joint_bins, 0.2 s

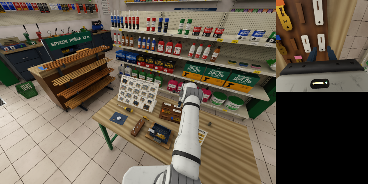R joints 24 71 51 0 57 -92, 720 -299 58, 0 0 -100, 93 -37 1, 35. Torso joints 602. Base. Camera 9 148 824, 77 -2 -64, -3 -100 0

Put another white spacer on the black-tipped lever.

128 134 126 128 125 128 82 128 128 128 128
